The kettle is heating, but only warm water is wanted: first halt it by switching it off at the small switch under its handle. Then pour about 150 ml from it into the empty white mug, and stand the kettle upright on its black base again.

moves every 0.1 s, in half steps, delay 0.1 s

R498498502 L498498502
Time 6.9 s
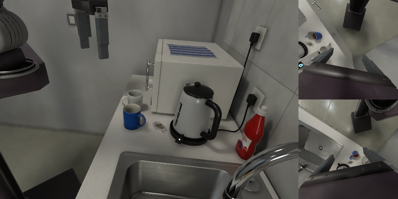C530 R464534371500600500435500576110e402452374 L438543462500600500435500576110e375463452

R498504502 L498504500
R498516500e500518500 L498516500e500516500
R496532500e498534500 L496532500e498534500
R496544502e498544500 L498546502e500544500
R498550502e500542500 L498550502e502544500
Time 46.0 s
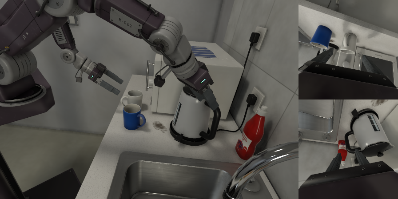C530 R554569369561576521461506592053e451499365 L471597443583556501499500600110e391499443

hold
hold
hold
hold
hold
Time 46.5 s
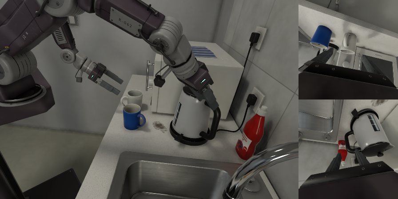C530 R554569369561576521461506592053e451499365 L471597443583556501499500600110e391499443

done
